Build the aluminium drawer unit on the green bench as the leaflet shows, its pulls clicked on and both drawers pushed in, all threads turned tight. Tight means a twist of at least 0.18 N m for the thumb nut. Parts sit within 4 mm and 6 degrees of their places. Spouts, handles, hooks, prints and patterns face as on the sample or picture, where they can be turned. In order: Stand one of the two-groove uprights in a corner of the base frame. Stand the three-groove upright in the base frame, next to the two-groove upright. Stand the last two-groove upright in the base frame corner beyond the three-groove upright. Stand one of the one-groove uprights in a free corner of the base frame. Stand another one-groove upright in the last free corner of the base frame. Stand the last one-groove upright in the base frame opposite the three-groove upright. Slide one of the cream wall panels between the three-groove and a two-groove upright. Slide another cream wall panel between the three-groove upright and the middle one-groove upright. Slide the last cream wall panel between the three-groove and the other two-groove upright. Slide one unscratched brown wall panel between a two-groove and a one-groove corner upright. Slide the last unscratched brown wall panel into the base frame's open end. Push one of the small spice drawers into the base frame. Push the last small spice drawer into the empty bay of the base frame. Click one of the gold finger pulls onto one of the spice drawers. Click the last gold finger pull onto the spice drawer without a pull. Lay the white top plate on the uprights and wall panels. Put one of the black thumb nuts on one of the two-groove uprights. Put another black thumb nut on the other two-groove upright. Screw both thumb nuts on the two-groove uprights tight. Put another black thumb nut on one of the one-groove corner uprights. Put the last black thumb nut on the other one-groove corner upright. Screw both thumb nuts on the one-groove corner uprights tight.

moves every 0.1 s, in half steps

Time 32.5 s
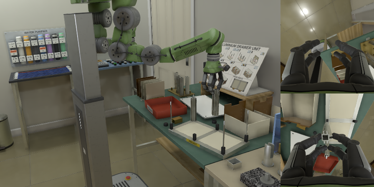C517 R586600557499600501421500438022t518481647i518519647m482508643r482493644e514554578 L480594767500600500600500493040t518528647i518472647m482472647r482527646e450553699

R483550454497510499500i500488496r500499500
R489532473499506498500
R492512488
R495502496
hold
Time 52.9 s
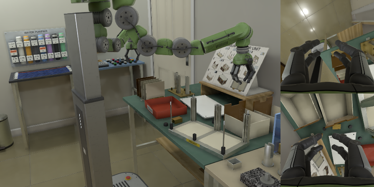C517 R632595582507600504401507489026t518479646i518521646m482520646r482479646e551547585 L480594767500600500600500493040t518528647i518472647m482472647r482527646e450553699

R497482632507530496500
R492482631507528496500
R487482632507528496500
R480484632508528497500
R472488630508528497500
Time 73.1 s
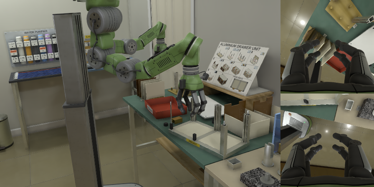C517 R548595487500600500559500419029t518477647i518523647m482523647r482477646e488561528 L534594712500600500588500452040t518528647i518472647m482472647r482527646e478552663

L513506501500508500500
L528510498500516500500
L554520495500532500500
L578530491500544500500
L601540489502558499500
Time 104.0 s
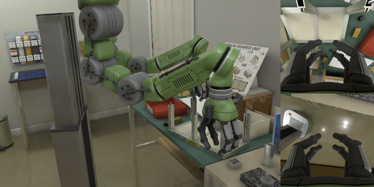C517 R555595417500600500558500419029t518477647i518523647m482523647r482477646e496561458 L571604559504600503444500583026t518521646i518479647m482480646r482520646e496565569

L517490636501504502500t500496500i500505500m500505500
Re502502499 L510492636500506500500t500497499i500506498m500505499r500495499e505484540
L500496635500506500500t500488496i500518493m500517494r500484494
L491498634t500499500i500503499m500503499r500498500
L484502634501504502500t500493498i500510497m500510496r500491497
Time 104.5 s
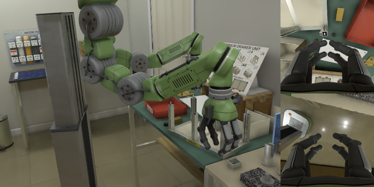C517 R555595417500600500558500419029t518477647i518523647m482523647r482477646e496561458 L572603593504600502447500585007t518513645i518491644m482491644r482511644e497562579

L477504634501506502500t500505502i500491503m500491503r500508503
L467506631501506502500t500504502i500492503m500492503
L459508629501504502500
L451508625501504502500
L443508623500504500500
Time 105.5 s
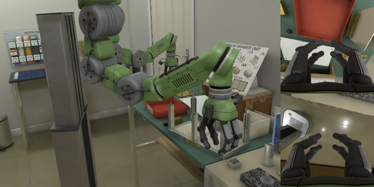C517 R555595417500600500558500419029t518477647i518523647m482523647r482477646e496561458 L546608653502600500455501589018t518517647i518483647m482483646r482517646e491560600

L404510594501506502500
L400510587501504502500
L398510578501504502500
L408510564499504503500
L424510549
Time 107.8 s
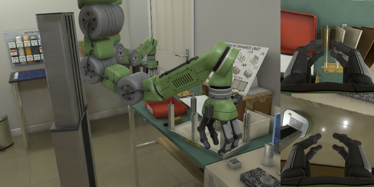C517 R555595418500600500558500419029t518477647i518523647m482523647r482477646e496561458 L515615680500600500460500592018t518517647i518483647m482483646r482517646e482561611

L499522498t500497500i500503500m500502500r500498500
L499518498t500495500i500505500m500505500r500496500
L499512498t500495500i500505500
L497506499t500495500i500505500m500505500r500496500
L497502499t500495500i500505500m500505500r500496500
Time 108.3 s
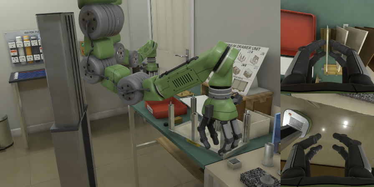C517 R555595418500600500558500419029t518477647i518523647m482523647r482477646e496561458 L515620680500600500461500592005t518510647i518489647m482489647r482513646e482563611

Lt500495500i500505500m500505500r500496500
L499500498t500495500i500505500m500505500r500496500
L499502498t500500499i500501500m500501500r500496501
Lt500500499i500500499r500496500
Lt500492497i500510496m500510496r500492497
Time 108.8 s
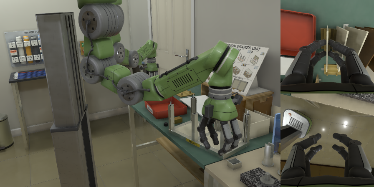C517 R555595417500600500558500419029t518477647i518523647m482523647r482477646e496561458 L515620680500600500461500592002t518509647i518491647m482491647r482508647e482563611

L497498499t500478489i500529483m500529483r500474484
L497488499t500468480i500543468m500542468r500460469
L498474501t500466475i500546461m500545462r500457463
L500460500r500457465
L501452497500498500500t500467476i500546462m500544463r500458465
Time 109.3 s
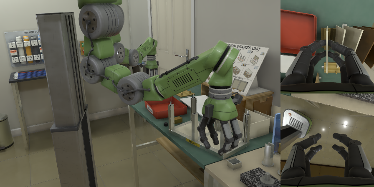C517 R555595418500600500558500419029t518477647i518523647m482523647r482477646e496561458 L515616680500600500461500592000t518506646i518493646m482494646r482506645e482561611

L513446491502492499500
L531448482500486500500
L555454467500476500500
L577458453501468502500
L593464437501460502500
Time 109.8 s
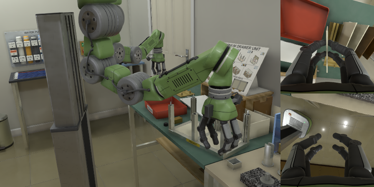C517 R555595418500600500558500419029t518477647i518523647m482523647r482477646e496561458 L529603672499600501443499582000t518505646i518493646m482494646r482506645e486557609

L601466427502456499500
L602470419502454499500
L598470412502454499500
L592470407500452500500
L587470403502452499500
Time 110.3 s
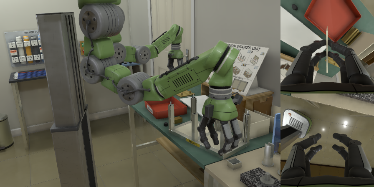C517 R555595417500600500558500419029t518477647i518523647m482523647r482477646e496561458 L552596653498600502417497556000t518505646i518493646m482494646r482506645e497556603

L580470397502452499500
L574470392501454497500
L568470389501454497500
L561470386502454499500
L553470382502452499500
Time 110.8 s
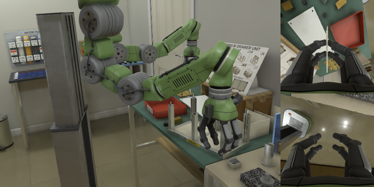C517 R555595417500600500558500419029t518477647i518523647m482523647r482477646e496561458 L573588622497600504401497513000t518505646i518493646m482494646r482506645e507554593

L548470378502452499500
L539470375502454499500
L533470374501454497500
L525470372501454497500
L518472372501454497500
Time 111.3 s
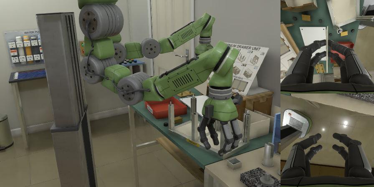C517 R555595417500600500558500419029t518477647i518523647m482523647r482477646e496561458 L582581589496600505404498471000t518505646i518493646m482494646r482506645e512545581

L510478375502454499500
L505484383502456499500
L500496403502464499500
L498506429501474497500
L498512461499484498500
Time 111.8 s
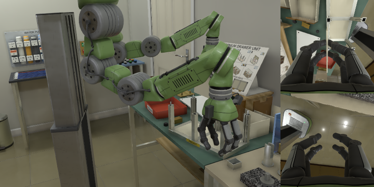C517 R555595417500600500558500419029t518477647i518523647m482523647r482477646e496561458 L584579564496600506417500444000t518505646i518493646m482494646r482506645e513541569

L496512483499492498500
hold
L497502502
hold
hold
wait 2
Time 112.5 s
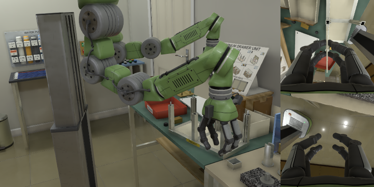C517 R555595417500600500558500419029t518477647i518523647m482523647r482477646e496561458 L584581562496600506419500441000t518505646i518493646m482494646r482506645e513543568

hold
L496498505
hold
hold
hold
L497504499500504500500
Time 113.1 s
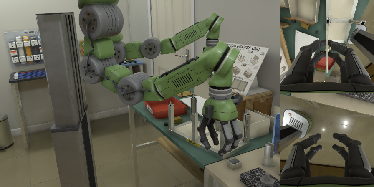C517 R555595417500600500558500419029t518477647i518523647m482523647r482477646e496561458 L584581562496600506419500441000t518505646i518493646m482494646r482506645e513543569

L496510498501506497500
L497514499501506497500
L497514502
L497510499
L501508497
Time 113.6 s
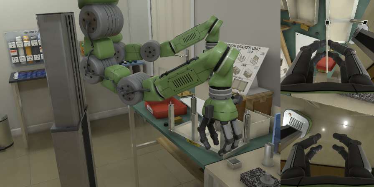C517 R555595417500600500558500419029t518477647i518523647m482523647r482477646e496561458 L584584562498600506417501444000t518505646i518493646m482494646r482506645e513547568

L501506497
L499504498499500498500
L497502502496500498500
L493502507494500494500
L491502511492500496500
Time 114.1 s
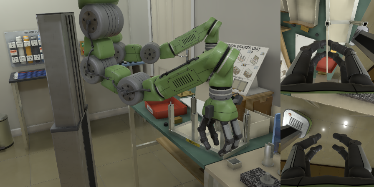C517 R555595417500600500558500419029t518477647i518523647m482523647r482477646e496561458 L584586562500600503417502444000t518505646i518493646m482494646r482506645e512549569

L489502512492500496500t500468477i500546461m500544464r500458464
hold
L496500505
hold
hold
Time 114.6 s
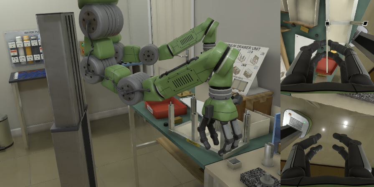C517 R555595417500600500558500419029t518477647i518523647m482523647r482477646e496561458 L583586563501600501417501444000t518505646i518493646m482494646r482506645e510551570

L497506502
L497516502499500498500
L495536503
L495554503499500498500
L497576502499500498500
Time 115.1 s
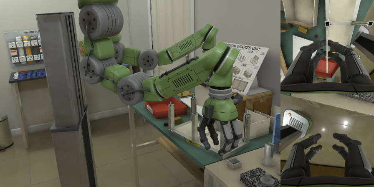C517 R555595417500600500558500419029t518477647i518523647m482523647r482477646e496561458 L583595563502600500417502444000t518505646i518493646m482494646r482506645e509558571

L497588502
L497590502499500498500
L497582502
L498564501
L498544501
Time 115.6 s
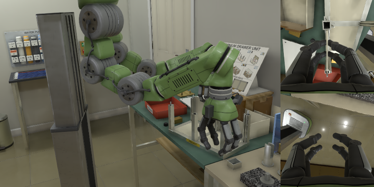C517 R555595417500600500558500419029t518477647i518523647m482523647r482477646e496561458 L583616563502600500417502444000t518505646i518493646m482494646r482506645e506570571

L497524502
L497510502
hold
L498504501
hold
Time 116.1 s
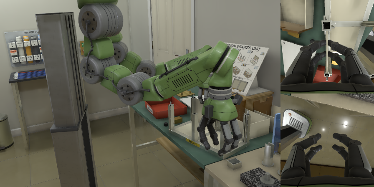C517 R555595417500600500558500419029t518477647i518523647m482523647r482477646e496561458 L583618563503600500417502444000t518505646i518493646m482494646r482506645e506572571

hold
L497502502t500475484i500538473m500536475r500465475
L496500501t500491496i500515494m500514494r500487494
L496498501t500501500i500500501m500500501r500500501
L497496502t500501500i500499500m500499500r500501500
L497486502t500501499i500499499m500499499r500501499
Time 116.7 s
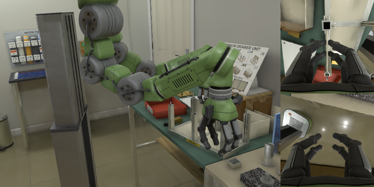C517 R555595417500600500558500419029t518477647i518523647m482523647r482477646e496561458 L583617563503600500417502444002t518508647i518491647m482491647r482509646e506572571

L498474504t500501499i500498499m500498499r500501499
L499462513500504500500t500505499i500495499m500495499r500505499
L499460527500510500500t500509500i500492500m500491500r500509500
L499466556500518500500t500507501i500494500m500493501r500507501
L501476584500526500500r500503501
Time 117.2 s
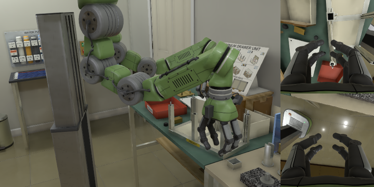C517 R555595417500600500558500419029t518477647i518523647m482523647r482477646e496561458 L583609571503600499412502452017t518517646i518484646m482484646r482517646e507568573

L498488612501536502500
L495498629501542502500
L487502634503544501500
L480502634503544501500
L469502632503544501500
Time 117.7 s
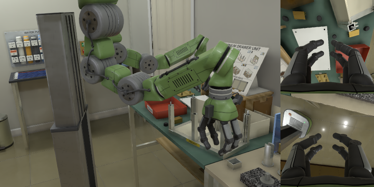C517 R555595417500600500558500419029t518477647i518523647m482523647r482477646e496561458 L581609604502600499401501487018t518517647i518483646m482483647r482517646e507565585

L463500631502544499500
L456502628503544501500
L450502626503544501500
L442502621503544501500
L435502619503544501500
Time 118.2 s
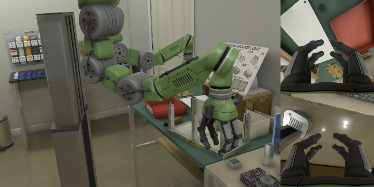C517 R555595417500600500558500419029t518477647i518523647m482523647r482477646e496561458 L568609637502600499404502526018t518517647i518483646m482483647r482517646e503563597

L429502613503544501500
L421502609501544502500
L415502606501544502500
L411500601503544501500
L404502594503544501500
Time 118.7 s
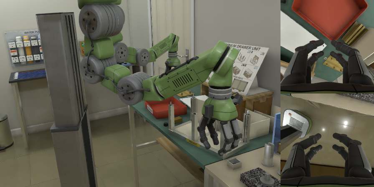C517 R555595417500600500558500419029t518477647i518523647m482523647r482477646e496561458 L550610662501600499419502558018t518517647i518483646m482483647r482517646e496560608

L400500587503544501500
L393500582501544502500
L392502576501544502500
L393504567501540502500
L401504557504536502500
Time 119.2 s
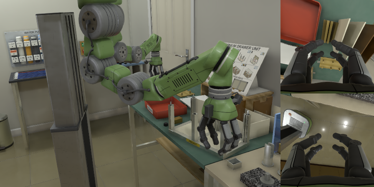C517 R555595418500600500558500419029t518477647i518523647m482523647r482477646e496561458 L523611683501600499446501584018t518517647i518483646m482483647r482517646e486558616

L423504543503528501500
L446506527501520502500
L472504512501510502500
L489500502501504502500
hold
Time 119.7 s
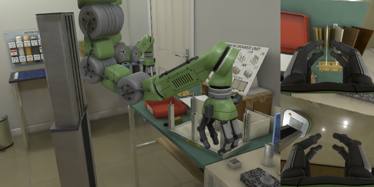C517 R555595418500600500558500419029t518477647i518523647m482523647r482477646e496561458 L511612690500600500460500592018t518517647i518483646m482483647r482517646e482557619

L499498498
hold
hold
L499498498
L499498496
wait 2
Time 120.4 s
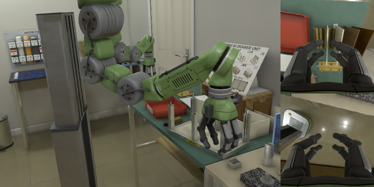C517 R555595418500600500558500419029t518477647i518523647m482523647r482477646e496561458 L511612689500600500460500592018t518517647i518483646m482483647r482517646e482557618

hold
L497504499
L497510499
L497516499
L497522499
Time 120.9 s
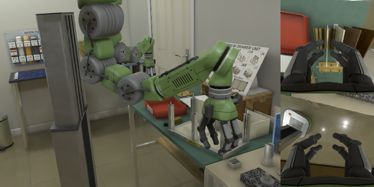C517 R555595418500600500558500419029t518477647i518523647m482523647r482477646e496561458 L511614689500600500460500592018t518517647i518483646m482483647r482517646e482558618

L497526499
L499524498t500497500i500502500m500503500r500498500
L499516498t500495500i500505500m500505500r500496500
L499508498t500495500m500505500r500496500
Lt500495500i500505500m500505500r500496500
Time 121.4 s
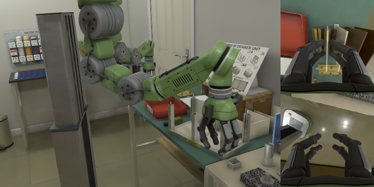C517 R555595418500600500558500419029t518477647i518523647m482523647r482477646e496561458 L511620690500600500460500592010t518513647i518487646m482487647r482514646e482560618

L497502499t500495500i500505500m500505500r500496500
Lt500495500i500505500m500506500r500496500
L499502498t500495500i500505500m500506500r500496500
Lt500500499i500501500m500501500r500495500
L499502498t500500499m500500499r500498500
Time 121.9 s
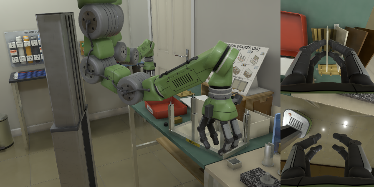C517 R555595417500600500558500419029t518477647i518523647m482523647r482477646e496561458 L511620690500600500460500592002t518509647i518491647m482491648r482509647e482560618

Lt500485493i500520490m500521489r500482491
L497498499t500473485i500536476m500538475r500466477
L497488499t500465476i500546462m500547461r500456463
L497474499r500457464
L499458498i500544463m500545462
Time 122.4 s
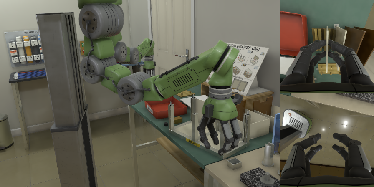C517 R555595418500600500558500419029t518477647i518523647m482523647r482477646e496561458 L511617690500600500460500592000t519506646i518493646m482494646r482507646e482560618

L499450496t500467476
L506452494
L517460489
L539468476
L560472464502498499500
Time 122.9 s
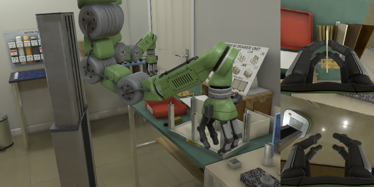C517 R555595418500600500558500419029t518477647i518523647m482523647r482477646e496561458 L517607686500600500460500592000t519506646i518493646m482494646r482507646e484556618

L583470448502496499500
L597466432499496498500
L602460422501496497500
L598460417501496497500
L592462411501496497500
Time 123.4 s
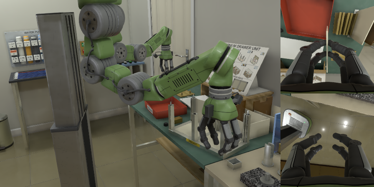C517 R555595418500600500558500419029t518477647i518523647m482523647r482477646e496561458 L542599668501600502457499590000t519506646i518493646m482494646r482507646e492554610

L588462409499496498500
L584462402499496498500
L579460399499496498500
L571462394499496498500
L566462390501496497500
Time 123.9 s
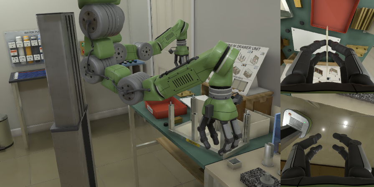C517 R555595418500600500558500419029t518477647i518523647m482523647r482477646e496561458 L563589642501600502453499588000t519506646i518493646m482494646r482507646e500551601

L558462386501496497500
L553460382499496498500
L545460380499496498500
L539460379499496498500
L533464377499496498500
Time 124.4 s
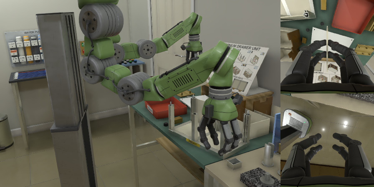C517 R555595417500600500558500419029t518477647i518523647m482523647r482477646e496561458 L576579611503600503450499586000t519506646i518493646m482494646r482507646e505547589

L526466374499496498500
L518474372499494498500
Re502502499 L509482371499494498500e495476450
L501492369501496497500e492492450
L494500366501496497500e494506451
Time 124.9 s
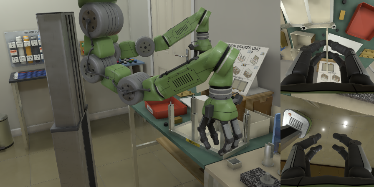C517 R555595417500600500558500419029t518477647i518523647m482523647r482477646e496561458 L579575577504600505446498584000t519506646i518493646m482494646r482507646e506542576

L485508368499496498500e495514453
L479508369499496498500e490510453
L471512375499496498500t500468477i500545462m500544463e485510457
L467514380499496498500e485512460
L466514400499496498500e485512467
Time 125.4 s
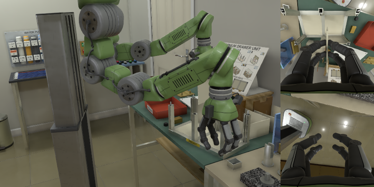C517 R555595417500600500558500419029t518477647i518523647m482523647r482477646e496561458 L574578547505600505443499582000t519506646i518493646m482494646r482507646e502545564

L469516422e486510476
L478514452497498499500
L489512476
L496506493
hold
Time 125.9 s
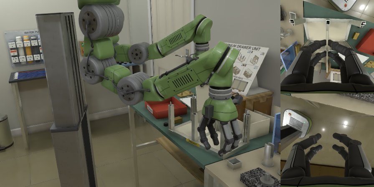C517 R555595417500600500558500419029t518477647i518523647m482523647r482477646e496561458 L570581534506600504442500581000t519506646i518493646m482494646r482507646e500547560

hold
hold
hold
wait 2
L497498507
hold
